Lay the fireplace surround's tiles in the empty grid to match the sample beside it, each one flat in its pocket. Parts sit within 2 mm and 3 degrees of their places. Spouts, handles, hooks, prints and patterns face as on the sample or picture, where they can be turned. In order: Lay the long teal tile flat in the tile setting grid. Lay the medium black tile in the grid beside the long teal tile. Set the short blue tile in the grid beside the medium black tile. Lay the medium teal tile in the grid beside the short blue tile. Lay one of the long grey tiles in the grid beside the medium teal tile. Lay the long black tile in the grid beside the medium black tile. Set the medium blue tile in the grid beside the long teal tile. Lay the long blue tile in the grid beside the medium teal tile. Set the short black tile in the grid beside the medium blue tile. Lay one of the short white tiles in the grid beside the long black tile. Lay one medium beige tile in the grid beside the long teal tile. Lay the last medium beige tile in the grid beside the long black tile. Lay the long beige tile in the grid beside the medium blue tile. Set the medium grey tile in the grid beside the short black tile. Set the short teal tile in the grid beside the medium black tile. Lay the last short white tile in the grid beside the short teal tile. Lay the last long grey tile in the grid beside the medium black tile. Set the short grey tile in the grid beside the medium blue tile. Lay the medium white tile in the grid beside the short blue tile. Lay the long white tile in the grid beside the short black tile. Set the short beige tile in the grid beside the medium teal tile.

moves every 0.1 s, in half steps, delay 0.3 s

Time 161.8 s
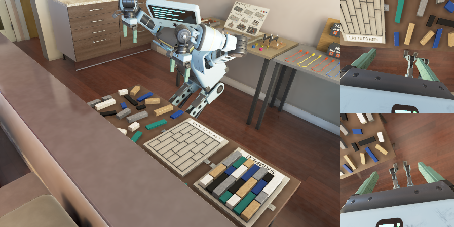C535 R448632634500600500443500582110e443608704 L521649546500600500442500582110e593611566

hold
B501501501
B503504504
B507508508
B510512513
B513516517
B516520520
B519523523
B522526527
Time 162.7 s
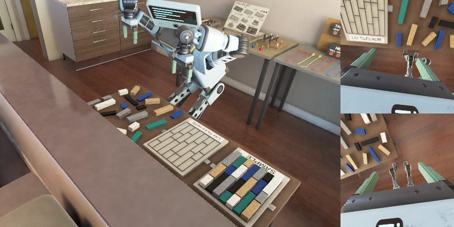C535 R449632625500600500441500581110e443608693 L525649540500600500440500580110e597611561

B524529530
B526532533
B527534534
B529536537
B530537538
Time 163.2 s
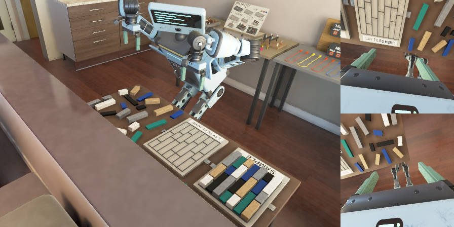C535 R455632601500600500434500575110e442608670 L537648523500600500433500574110e607611550

B531538540
B531539540
B532540541
B531540540
B531539540
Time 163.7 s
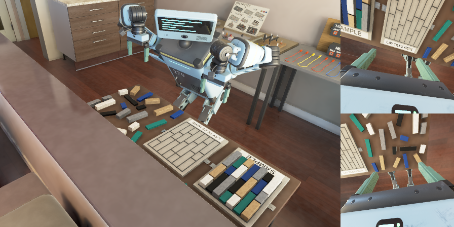C535 R468632562500600500424499565110e446608629 L561649496500600500424500564110e626611533

B530537538
B529536537
B528534535
B526532533
B524530530
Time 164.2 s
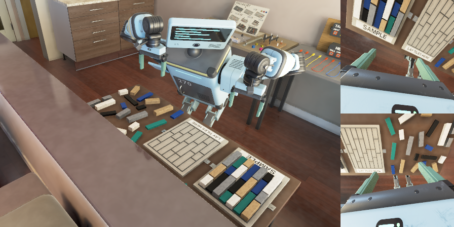C535 R489632523499600500415499553110e457608586 L590649472500600500415500552110e649611519

B522527527
B519523524
B517520521
B514517518
B511513514
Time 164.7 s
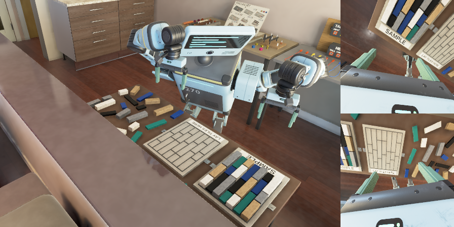C535 R509632494499600500409499542110e470608553 L616649456500600500409499541110e669611509

B507509509
B504504505
hold
hold
hold
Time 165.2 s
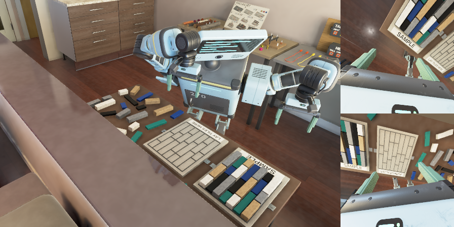C535 R521632481499600500407499537110e478608537 L630649449500600501407499536110e679611506

hold
hold
hold
hold
R495514510
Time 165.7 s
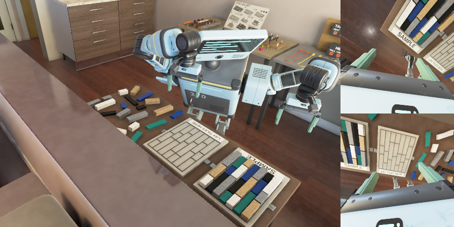C535 R521632481500600500407500536110e478608536 L630649449500600500406500535110e679611506

R488530523500502500460
R477550538500510500460
R469566548500516500460
R466578557500522500460e425524540
R466578561502526498470e429524543
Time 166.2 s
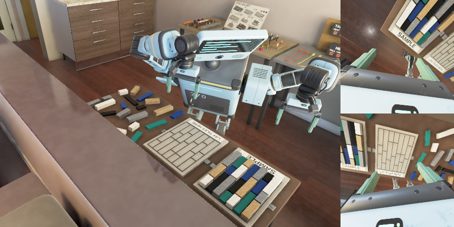C535 R519637484499600500407499538099e474609537 L630649449500600500406500535110e679611506

R464580563502526498500e430538537
R464582561502526500500e432550533
R464582561500526500500
R464580561500526500500
R464580561502526500500
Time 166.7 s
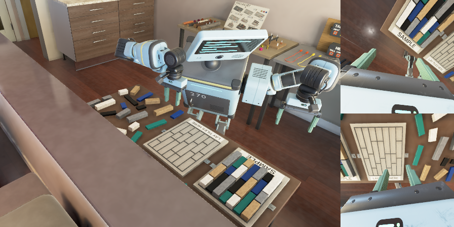C535 R509661501500600500420500559047e451619549 L630649449500600500406500535110e679611506

R466582559502526500500
R468582556500524500500e457538549
R468580554500522500500e463536549
R475568544500516500500e473534538
R482556531502508500500e480530526
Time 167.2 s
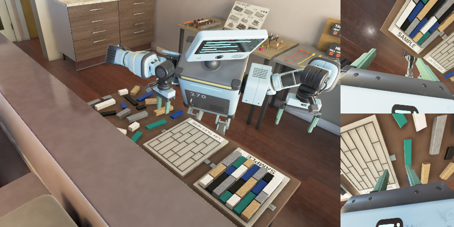C535 R499683517500600500436500577047e437631562 L630649449500600500406500535110e679611506

R489540517
R494526506
R498518502500500500500
R500510500
R500504500
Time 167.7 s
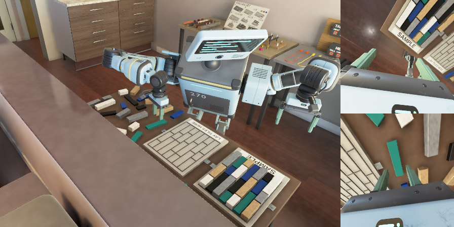C535 R495696525500600501443499582047e432637568 L630648449500600500406500535110e679611506

hold
hold
R500500500
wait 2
R494512494
R487526489
R485536487
R487540491
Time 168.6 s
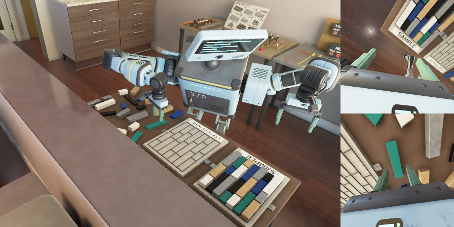C535 R495698525500600500443500582047e432638568 L630649449500600500406500535110e679611506

R494532494
R498520498
R500510500
hold
hold
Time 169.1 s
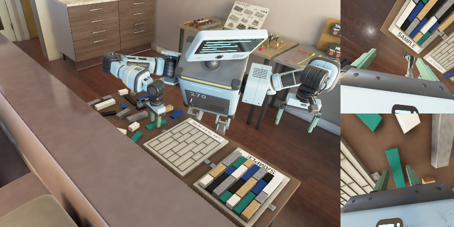C535 R492707522500600501443499582047e431643567 L630649449500600500406500535110e679611506

R500498500500500500474
hold
hold
hold
hold
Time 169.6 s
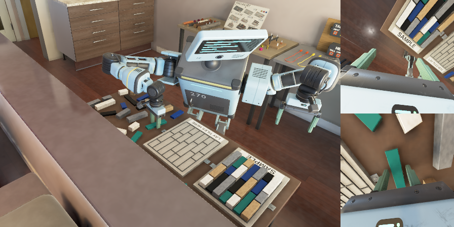C535 R492708522500600501443499582038e431644567 L630649449500600500406500535110e679611506

R500500500500500500493
R500500500500500500504
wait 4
R500482500e504482502
R502460496
R513440479
R523434456500498500500
R537450431500496500500
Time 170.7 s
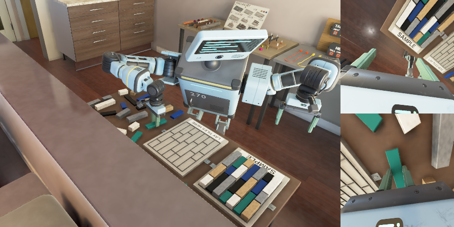C535 R492705522500600500443499582027e431643568 L630649449500600500406500535110e679611506

R548474412500494500500e550478416
R553492406500492500500e556484414
R553498404498492500500e560492417
R553500402498492500500e566498419
R553502402498492500500
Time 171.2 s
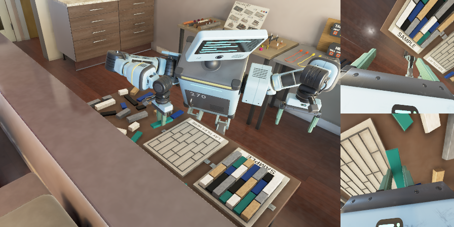C535 R501693506500600501440499580027e439635555 L630649449500600500406500535110e679611506

R553502402498492500500
R553502402498492500500
R553504402498492500500
R550510408498494500500
R539520425498496500500
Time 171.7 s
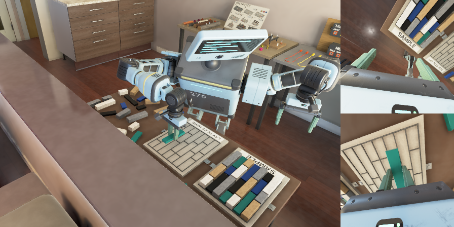C535 R515693479500600501434499575027e458635533 L630649449500600500406500535110e679611506

R526530446498496500500
R512530471
R503526490
R500518498
R500512500
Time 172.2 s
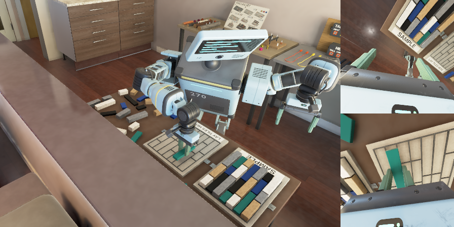C535 R526698460499600501430499572027e478641519 L630649449500600500406500535110e679611506

hold
hold
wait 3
R498504500
R496508500500502500500
R498510500
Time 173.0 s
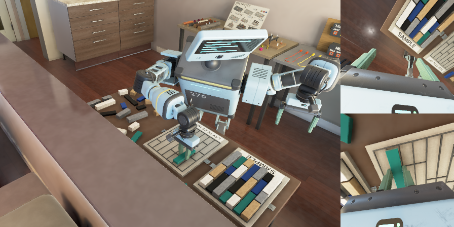C535 R526702459499600500430499572027e479643519 L630649449500600500406500535110e679611506

R500510500e500500500
R500510500e502496500
R500508500
hold
hold
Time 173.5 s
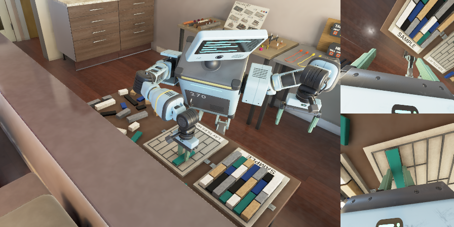C535 R526704459500600500431500572027e478644519 L630649449500600500406500535110e679611506

hold
R500502502500500500513
R500500502
R500498500
R500496498
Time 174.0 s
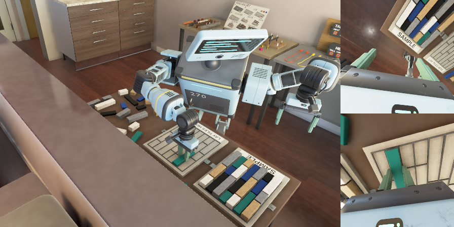C535 R526705459500600501431499572036e478644519 L630649449500600500406500535110e679611506

hold
hold
hold
R500482500
R496462502500500500506
R481448517
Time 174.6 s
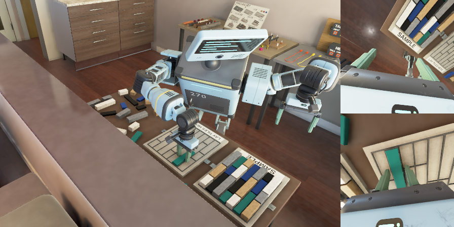C535 R526704459500600501431500572040e479644519 L630649449500600500406500535110e679611506

R462444535500502500500
R439458550500506500500
R424480562500508500500
R419494568500510500500
R419496570502512500500e421490566
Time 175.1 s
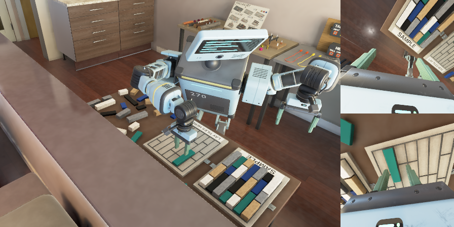C535 R522694463500600500431500573046e473638522 L630649449500600500406500535110e679611506

R419498570502512500500e427492569
R419500570502512500500e429502573
R419500570500512500500e434502579
R419500568500512500500
R419500568502512500500
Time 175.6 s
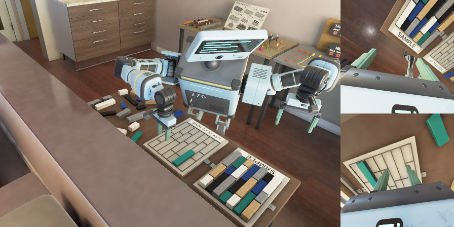C535 R498691483500600500439500579046e447635543 L630649449500600500406500535110e679611506

R419500570502512502500
R419500570500512502500
R419500570500512500500e463518595
R419500570502512500500e469516598
R419500568502512500500
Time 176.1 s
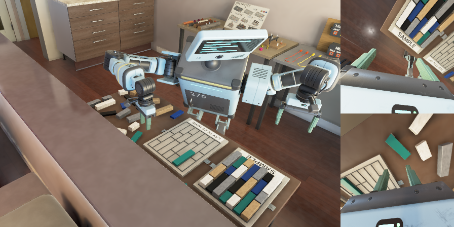C535 R479691500500600500448500585046e434638562 L630649449500600500406500535110e679611506

R419500568502512502500
R419500570500512502500
R419498570500512500500
R419500568500512500500
R421502568502510502500
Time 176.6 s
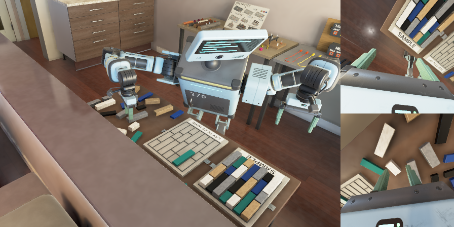C535 R457691519500600500458500591046e426644589 L630649449500600500406500535110e679611506

R425506566502508502500
R436512553
R453516540500502500500
R472518524
R487518513
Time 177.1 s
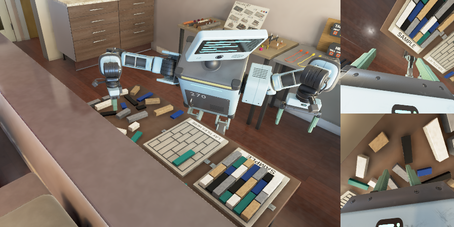C535 R435692538500600500467500594046e427654612 L630649449500600500406500535110e679611506

R494514504
R498510500
hold
hold
hold
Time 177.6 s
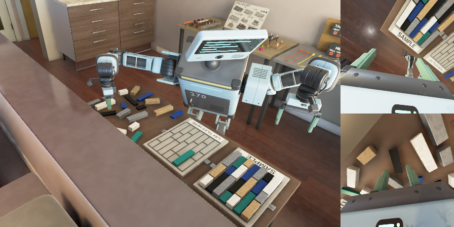C535 R428696544500600500468500595046e428657619 L630649449500600500406500535110e679611506

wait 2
R498516498
R494532496500502500500
R494542496
R496544498
R498536500
